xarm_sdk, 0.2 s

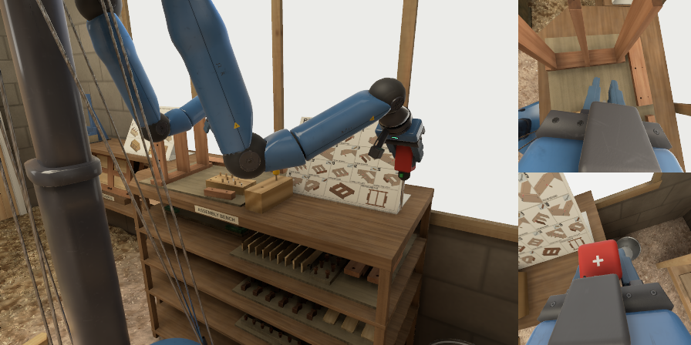R 574 -414 231, 70 6 -71, 8 -100 0, 46. L 500 380 222, 2 65 -76, 100 -4 0, 19. Base. Camera -261 -782 455, 63 72 -30, 74 -67 -3
right.set_servo_cartesian([574.3, -414.1, 231.2, -179.9, -45.0, 4.4])
right.set_gripper_position(417)
left.set_servo_cartesian([499.8, 379.6, 222.3, -180.0, -40.4, 87.9])
left.set_gripper_position(172)
base.move(0.0, 0.0, 0.0)

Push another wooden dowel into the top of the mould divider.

right.set_servo_cartesian([573.7, -414.2, 232.0, -179.9, -45.0, 4.4])
right.set_gripper_position(330)
left.set_servo_cartesian([491.2, 336.7, 189.1, -179.6, -39.9, 87.2])
base.move(0.0, -0.1, 0.0)
